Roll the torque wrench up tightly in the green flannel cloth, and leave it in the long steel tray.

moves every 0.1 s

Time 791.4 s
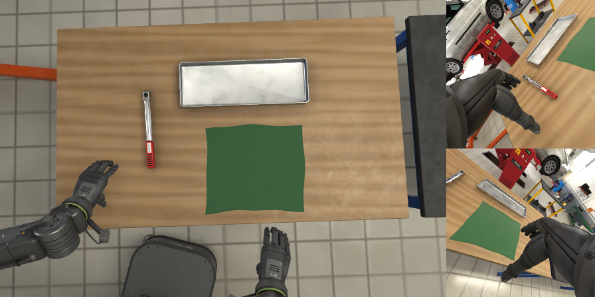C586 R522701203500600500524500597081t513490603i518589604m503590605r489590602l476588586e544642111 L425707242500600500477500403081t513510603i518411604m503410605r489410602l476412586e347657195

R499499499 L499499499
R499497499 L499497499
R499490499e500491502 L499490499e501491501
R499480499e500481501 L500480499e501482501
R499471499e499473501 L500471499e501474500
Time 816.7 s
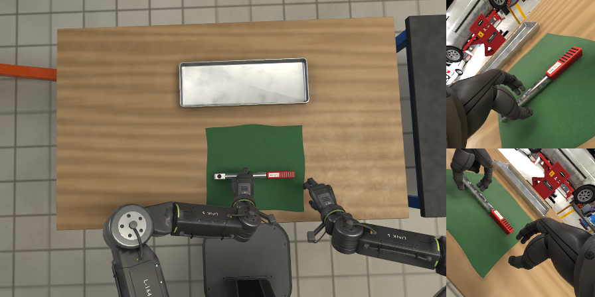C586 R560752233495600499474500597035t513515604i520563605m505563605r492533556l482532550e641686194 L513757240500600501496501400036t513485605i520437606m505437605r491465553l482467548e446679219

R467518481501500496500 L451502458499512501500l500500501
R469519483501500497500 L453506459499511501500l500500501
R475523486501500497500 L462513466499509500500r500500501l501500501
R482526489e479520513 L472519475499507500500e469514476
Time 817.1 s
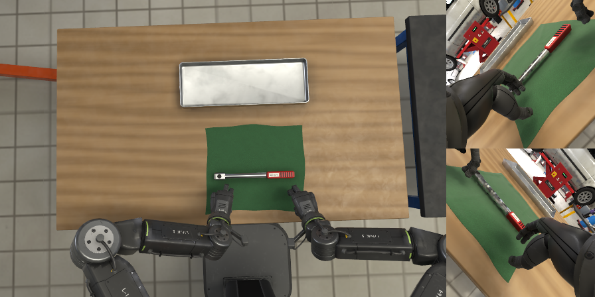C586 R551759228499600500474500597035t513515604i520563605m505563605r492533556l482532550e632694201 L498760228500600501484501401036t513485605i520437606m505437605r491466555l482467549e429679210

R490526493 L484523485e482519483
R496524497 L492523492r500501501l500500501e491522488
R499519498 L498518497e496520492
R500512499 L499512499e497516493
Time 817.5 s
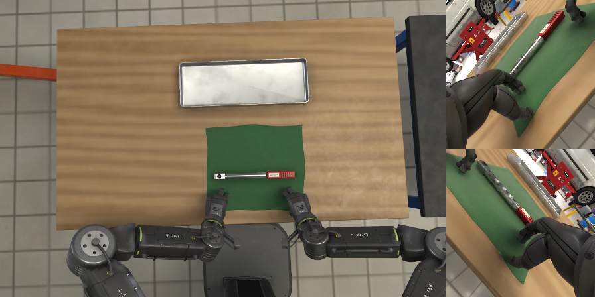C586 R549766227500600500474500597035t513515604i520563605m505563605r492533556l482532550e628699203 L495766225500600500481500402036t513485605i520437606m505437605r492466556l482467550e424686205

R500506499 L500506499
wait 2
L500503499500500500500
Li499501499
Lt500500499
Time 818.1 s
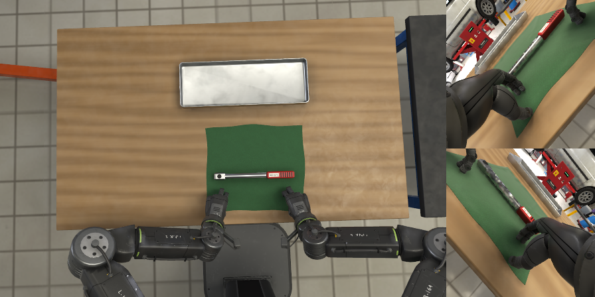C586 R549767227499600500474500597035t513515604i520563605m505563605r492533556l482532550e628700203 L495767225500600500481500402035t513485605i520437606m505437605r491466556l482467550e424688204

R501502499
Rt500502500i500498500m500498500 Lt500498500i500502500m500502500
R500502500t500505500i500496500m500496500 L500502500t500496500i500504500m500505500
Ri500496500
R500502501i500496500m500495500 L500502501t500495500i500504500m500505500
R500502502t500504500i500496500m500495500 L500502502i500504500m500505500
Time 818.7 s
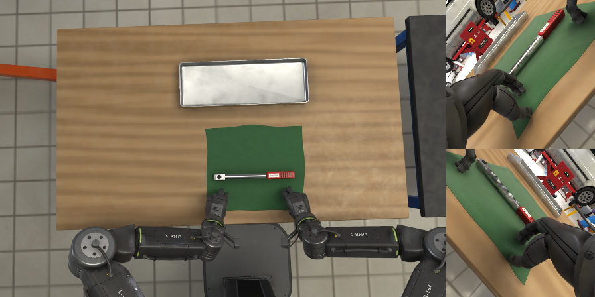C586 R549767227499600500474500597030t512517604i520560605m505560605r492533556l482532550e628700203 L495767226500600500481500402030t512483604i520441605m505440605r491466556l482467550e424688204

R500502502t500504500i500495500m500495500 L500502502t500496500
R500502502t500504500i500495500m500495500 L500502502t500496500i500504500m500505500
R500502502t500505500i500495500m500495500 L500502502t500496500i500504500m500505500
R500502502i500495500m500495500 L500502502t500495500i500504500m500505500
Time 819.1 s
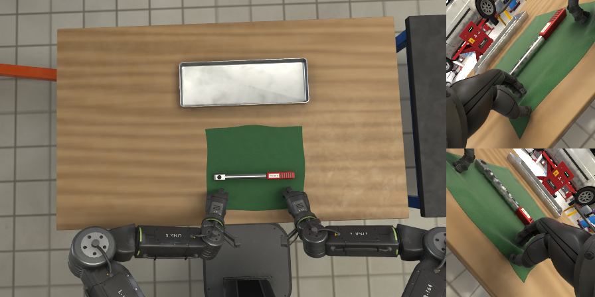C586 R549767228499600500474500597024t512519604i520556605m505556605r492533556l482532550e628699203 L495767226500600500481500402024t512481604i520444605m505444605r491466556l482467550e424687204

R500502502t500505500i500495500m500495500 L500502502t500495500i500504500m500505500
R500502502t500505500i500494500m500494500 L500502502t500495500i500504500m500505500
R500502502t500505500i500494500m500494500 L501502502t500495500i500504500m500505500
Rt500505500 Lt500495500i500505500m500505500
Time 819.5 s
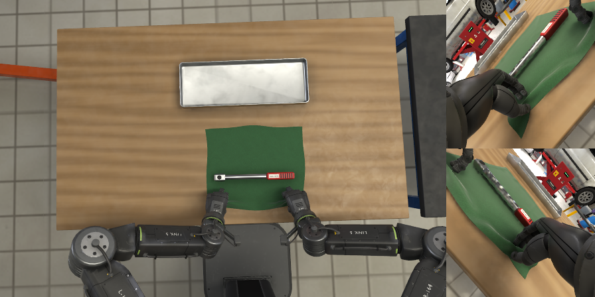C586 R548767229499600501474499597012t512525605i520549606m505550606r492533556l482532550e627699204 L496767228500600500481500402015t512477605i520450605m506449606r491466556l482467550e424687205

R500502501t500505500 L501502501t501494500
R500502501t501505500 L500502502t501494500
R500499503t501505499i500496499m500496499 L500499503t501494500
R501495506498500500500t502515495i498491497m499491496r500500498l500501499 L499495506499500500500t501494498i500503499m499504498
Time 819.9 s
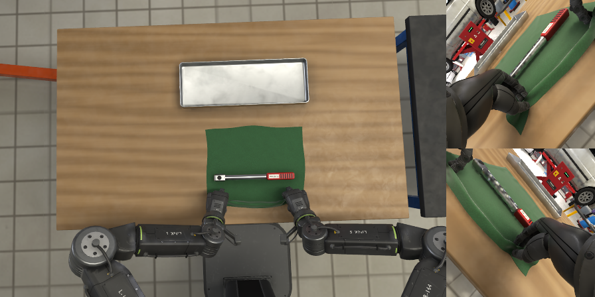C586 R548767229500600500474499597004t512530605i520546606m505547605r492533556l482532550e627699204 L496767228500600500481500402006t512472605i520453605m506453606r491466556l482467550e424687205

R501487511497500500500t502519492i498488496m499489495l500500498 L498488511497499500500t502484494i499508497m499509496r500500498l500500498
R501479515495501500500t501513495i498492497m499494497r500500497 L498480515495499500500t502481492i498510496m499511495l501500498
R501475520492502500500t501509497i499494498m500497499l501500498 L497476520492498499500t501486494i498508497m500507497r500500497e499471505
R501475526488504501500t501506498i498495498m500498499r500500498l501500498 L497475525488497498500t501487495i498507497l501500498
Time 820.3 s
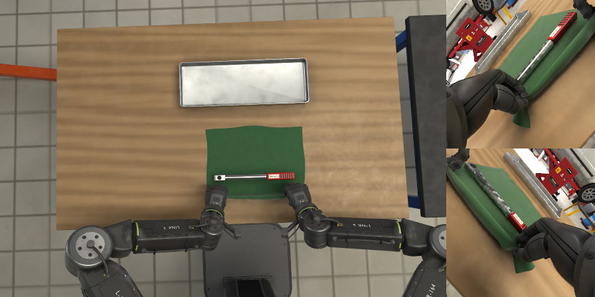C586 R549763233500600496474503597000t513533604i520544605m504543604r492533553l482533548e628695206 L495763232500600496482496402000t513467603i520455605m505457604r492466554l482467549e424682206

R501478531484505502500t500504499i499496499m500499500r500500498 L497478531484495496500t501490496i498506498m500504498r500500498
R500483534481507503500t500503499i499497499m500499500r500500498l500500498e491477516 L498483534481493496500t500491497i499505498r500500498l500500498
R500490534479508504500t500502500r500501498l500501499 L498490535480491495500t500493498i499504499m499503499r500500498l500500498
R500496534479509503500t500501500m501500500r500501499 L498496534479490495500t500495498m499502499r500500498
